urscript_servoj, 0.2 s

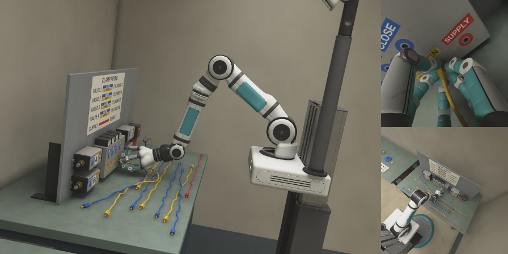R joints 6 47 119 -13 -54 -165, 709 -22 42, 92 8 -38, -39 17 -91, 7, tips 0 -21 142, 10 -3 144, 5 6 143, -5 4 143, -10 -4 144. Torso joints 702. Base. Camera 285 1620 565, 9 -98 -19, -98 -12 15
servoj([0.1042, 0.8216, 2.0767, -0.2238, -0.9446, -2.8766])
rq_move(243)
set_thumb([0.000, -0.021, 0.142])
set_index([0.010, -0.003, 0.144])
set_middle([0.005, 0.006, 0.143])
set_ring([-0.005, 0.004, 0.143])
set_little([-0.010, -0.004, 0.144])
set_torso([0.702])
set_base([0.000, 0.000, 0.0000])

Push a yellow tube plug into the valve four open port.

servoj([0.1029, 0.8235, 2.0650, -0.2238, -0.9344, -2.8735])
rq_move(194)
set_thumb([0.000, -0.030, 0.147])
set_index([0.027, -0.009, 0.146])
set_middle([0.018, 0.024, 0.147])
set_ring([-0.017, 0.023, 0.147])
set_little([-0.028, -0.009, 0.147])
